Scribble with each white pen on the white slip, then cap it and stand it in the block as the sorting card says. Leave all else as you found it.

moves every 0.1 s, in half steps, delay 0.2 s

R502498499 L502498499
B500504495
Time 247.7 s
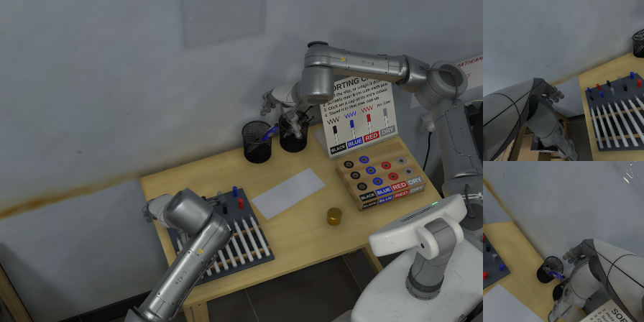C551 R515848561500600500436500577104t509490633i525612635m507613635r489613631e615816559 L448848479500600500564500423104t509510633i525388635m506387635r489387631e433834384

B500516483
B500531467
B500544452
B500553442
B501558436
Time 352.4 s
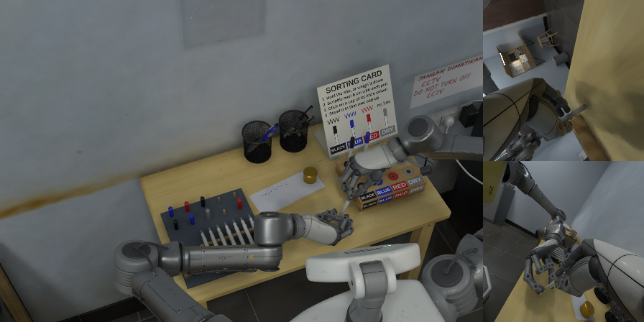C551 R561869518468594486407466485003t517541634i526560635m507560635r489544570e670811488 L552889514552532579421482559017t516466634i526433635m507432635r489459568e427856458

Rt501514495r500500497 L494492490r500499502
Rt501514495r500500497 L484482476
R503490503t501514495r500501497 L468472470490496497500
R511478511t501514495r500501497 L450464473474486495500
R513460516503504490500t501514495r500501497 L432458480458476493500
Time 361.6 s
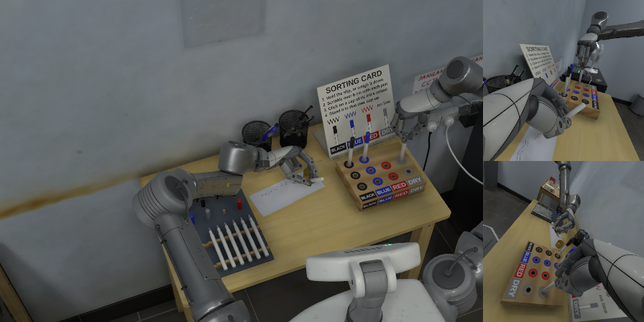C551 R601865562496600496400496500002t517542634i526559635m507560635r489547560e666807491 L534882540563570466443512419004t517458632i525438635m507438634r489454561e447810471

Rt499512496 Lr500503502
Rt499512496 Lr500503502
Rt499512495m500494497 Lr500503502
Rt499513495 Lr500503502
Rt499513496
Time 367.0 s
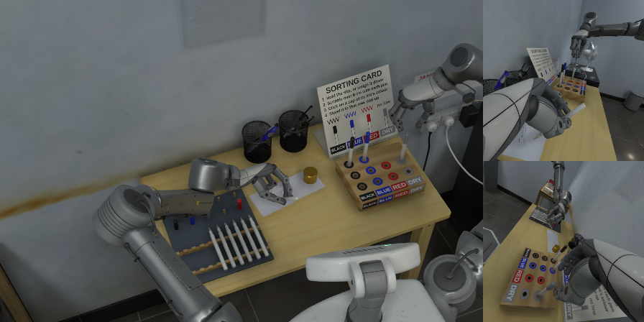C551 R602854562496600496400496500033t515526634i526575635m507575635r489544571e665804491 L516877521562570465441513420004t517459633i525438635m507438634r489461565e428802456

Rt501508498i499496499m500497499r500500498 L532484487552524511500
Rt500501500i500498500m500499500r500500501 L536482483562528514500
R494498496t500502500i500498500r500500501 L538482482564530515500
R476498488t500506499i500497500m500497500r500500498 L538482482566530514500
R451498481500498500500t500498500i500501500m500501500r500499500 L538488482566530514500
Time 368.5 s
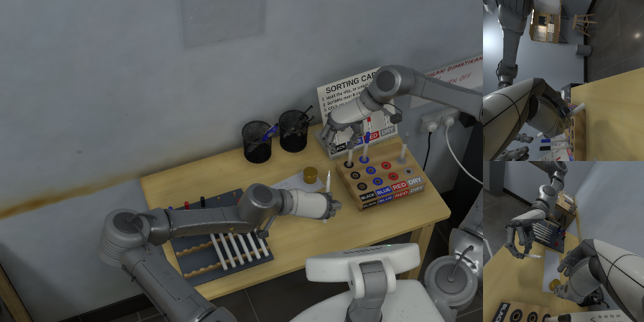C551 R551855544498600498400498491026t515530634i525571635m507572635r489543571e649798502 L544878515541562567410516541004t517459633i525438635m507438634r489461565e424827459

R377540474502490499500 L528530489553526513500
R376540477503488501500 L519538493539518510500
R377542474503488501500 L511540496521510504500
R377542474503488501500 L503536497507504501500
R378540476503490501500 L499522496
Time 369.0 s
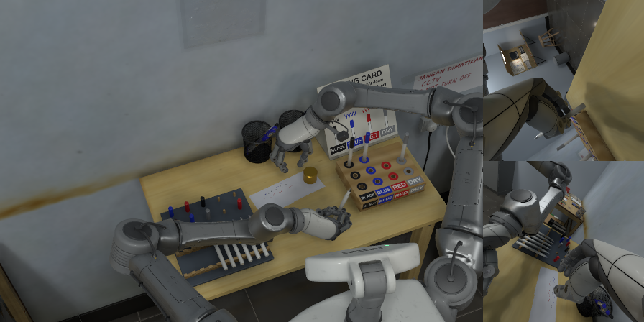C551 R519864537499600498402499481026t515530634i525571635m507572635r489543571e625800515 L551885514552532579421482559004t517459633i525438635m507438634r489461565e428840462

R381542477503490501500 L499510496
R397548479503490501500
R420554483503492501500
R456550492
R486542497
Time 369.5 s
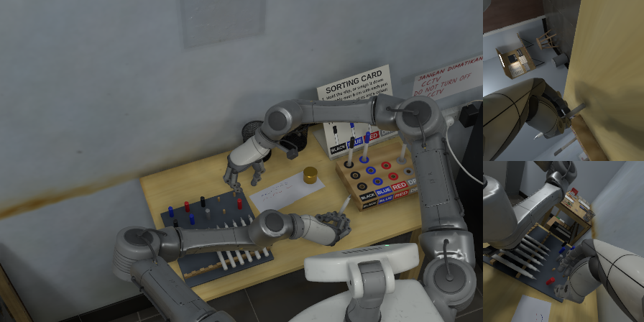C551 R489877532500600499404500471026t515530634i525571635m507572635r489543571e595807521 L551890513552532579422481559004t517459633i525438635m507438634r489461565e428847461

R500528500
R502512499
hold
hold
hold
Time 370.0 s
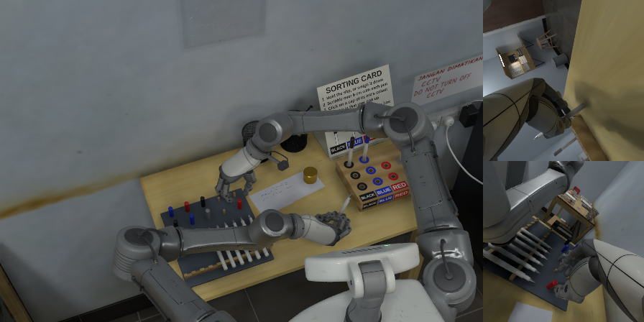C551 R485885531500600500405500470026t515530634i525571635m507572635r489543571e589813522 L551890513552532579422481559004t517459633i525438635m507438634r489461565e428846461

L502498499
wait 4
R501500497
R502500499 L503498497
hold
hold
R501498497
hold
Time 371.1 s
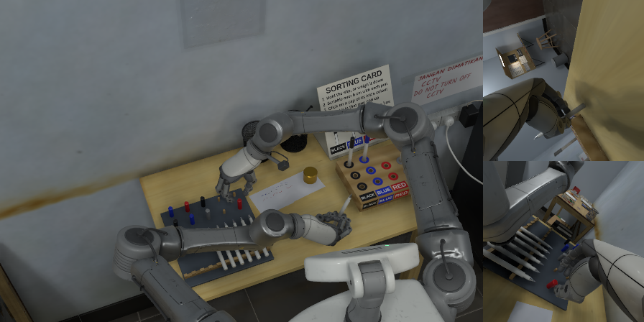C551 R486885531500600500405500470026t515530634i525571635m507572635r489543571e589814522 L552890513552532579422481559004t517459633i525438635m507438634r489461565e428846461

R501500497t500502500i500499500m500498500
R504510499t501506500i500495500m500495500
R507520497m500495500
R506526498499502498500t501505500i500495500m500495500
R503524497t501505500i500495500m500495500
R501518497t501504500i500495500m500495500
R501510497t501504500i500495500m500495500
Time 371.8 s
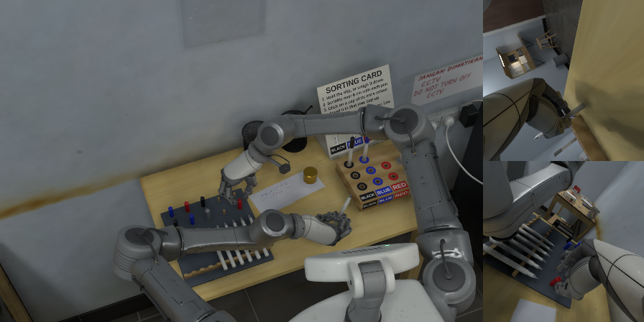C551 R487889531500600500404500471015t516535634i525566635m507567635r489543571e590815522 L552890513552532579422481559004t517459633i525438635m507438634r489461565e428846461

Rt501504500i500495500m500495500
Rt500499500i500498500m500494500
Rt500505498i499498499m500498498r500500499
R500496500t501512496i499496498m500496497r500500497
R500480500t501513496
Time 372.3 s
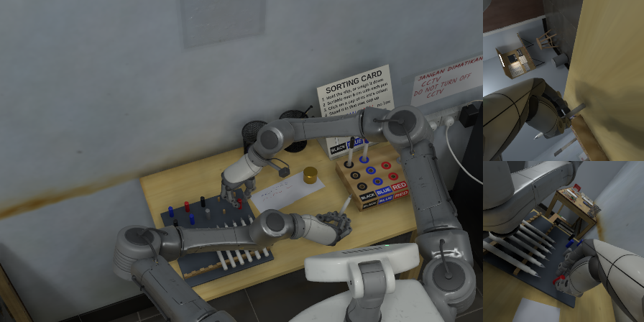C551 R486892531500600500404500471006t517539635i526560636m507560636r489543571e589817522 L552890513552532579422481559004t517459633i525438635m507438634r489461565e428846461

R502458499t501511496r500500497
R515442500501500502500t501510497i499494498r500500497
R534434504500500504500t500509497m499495498r500500497
R567434512497502508500t500508498r500500497
R595436518494504511500t500510497i498493498r500501497
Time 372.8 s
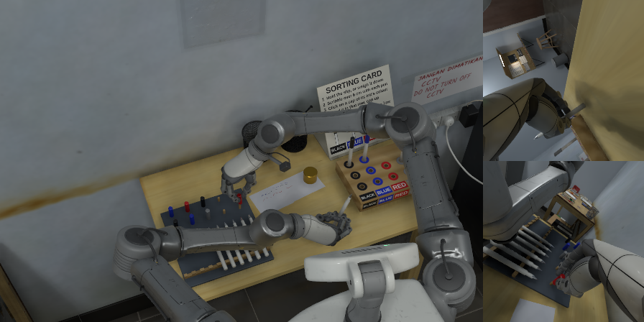C551 R487885531500600500404500471003t517542634i526561635m507560635r489543567e591813522 L551890513552532579422481559004t517459633i525438635m507438634r489461565e428846461

R614440521490506513500t501512496i498493497m500495497r500501497
R619440521490506513500t501514495i498492497m500494497r500501497e621498479
R619440521490504513500t501514495e614498471
R617440518490504513500t501514495r500501498
R621448505490504513500t501514495
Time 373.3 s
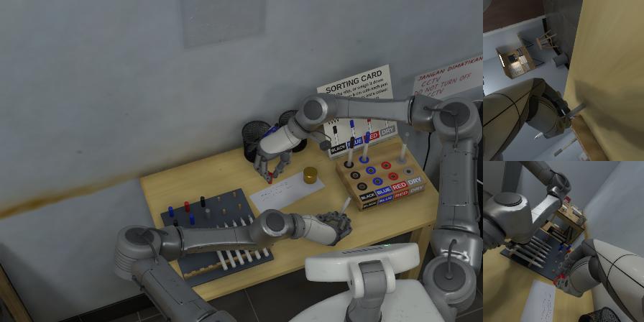C551 R511868536490599495404489475002t517542634i526560635m506559634r489544563e620808519 L552890513552532579422481559004t517459633i525438635m507438634r489461565e428846461

R623456489490506513500t500514495r500502499
R623472463488506513500t500513495
R615488443489504515500t500513495 L499498498
R599502436492504512500t500513495
R581508439492502507500t500513496i498491497
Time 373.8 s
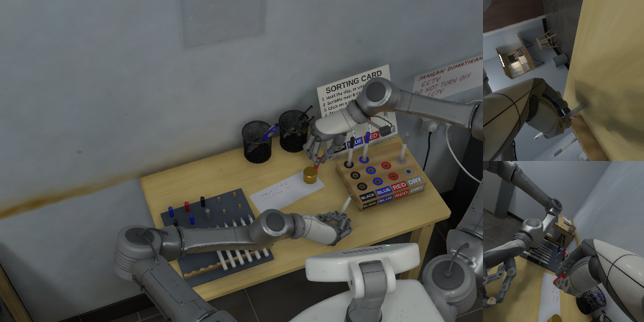C551 R543856535476597489405475482001t517542634i526560635m506559634r489547560e651809505 L552890513552532579422481560004t517459633i525438635m507438634r489461565e428846461

R556512452t500513496
R538512465t500513496
R520508479t500514495m500495498
R509502490t499509497i499494498m500497499
R502500495t499509497
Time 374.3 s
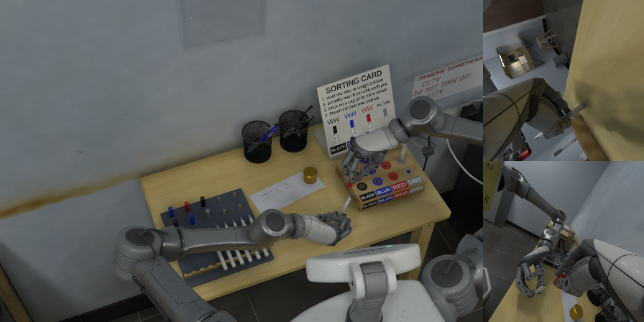C551 R562857522470594485407468485001t517542634i526560635m506559634r489547560e670811488 L552890513552532579422481559004t517459633i525438635m507438634r489461565e428847461

Rt499509497
Rt499509497
Rt499509497
Rt499509497
Rt499509497
Rt499509497
Rt499509497
Rt499509497i498493497
Rt499509497
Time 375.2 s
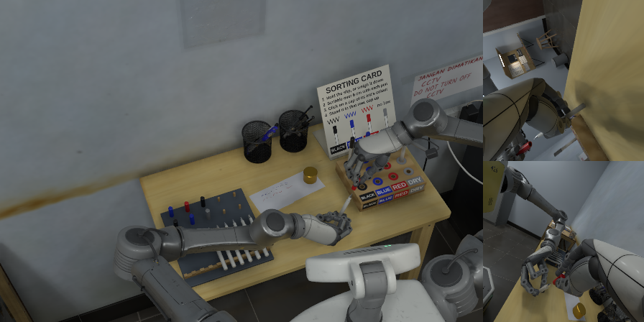C551 R563858521470594484407468485002t517542634i526560636m506559635r489547560e671811487 L552890513552532579422481559004t517459633i525438635m507438634r489461565e428846461

Rt499509497
R497498497t499509497
Rt499509497
Rt499509497
Rt499509497
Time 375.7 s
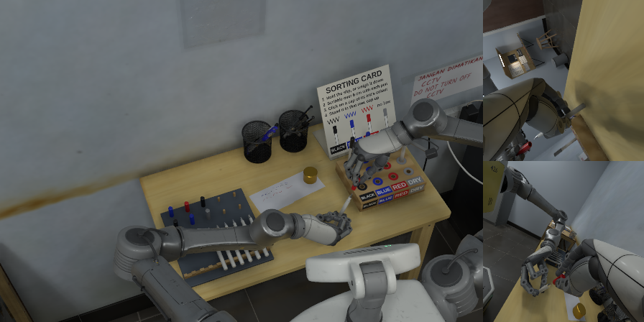C551 R563858521470594484407468484002t517542634i526560635m506559635r489547560e671811487 L552890513552532579422481559004t517459633i525438635m507438634r489461565e428846461

Rt499509497
R500502496501502502500t499509497
R501510491500502506500t498509497
R499518487500502506500t498509497
R496522489501500504500t498509497
R491522493t498509497
R489524494t498509497
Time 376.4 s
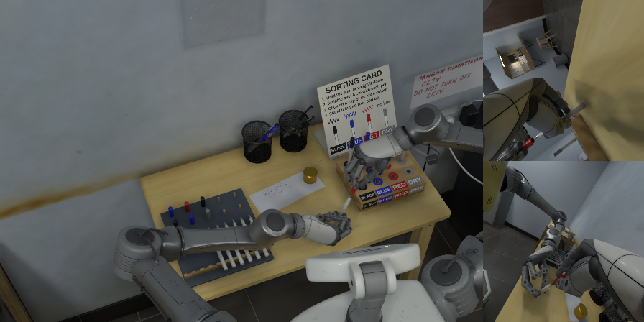C551 R563861519467593485408465486002t517541634i526560635m506559635r489547560e672812486 L552890513552532579422481559004t517459633i525438635m507438634r489461565e428846461

R491524493t498509497
R491520493t498509497
R494512496t498509497
Rt498509497
Rt498509497
